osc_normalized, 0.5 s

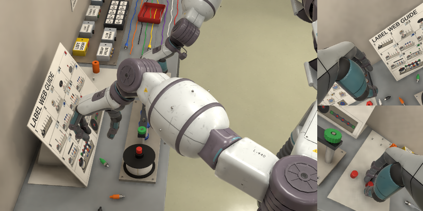R 560 -239 886, 0 1 -100, 100 -1 0, 10, tips 21 39 153, 34 67 154, 9 71 155. L 657 339 1164, 0 0 -100, -100 0 0, 44, tips 21 -26 153, 30 -90 155, 6 -90 154. Base. Camera 438 1240 2088, 5 -74 -67, -100 -8 2

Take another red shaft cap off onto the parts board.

[0.000, 0.000, 0.000, 0.000, 0.000, 0.000, 0.49, 0.000, -0.060, 0.003, 0.005, 0.092, 0.001, -0.002, 0.081, -0.001, 0.000, 0.000, 0.000, 0.000, 0.000, 0.000, 0.27, 0.000, 0.000, 0.000, 0.000, 0.000, 0.000, 0.000, 0.000, 0.000, 0.000, 0.000, 0.000]
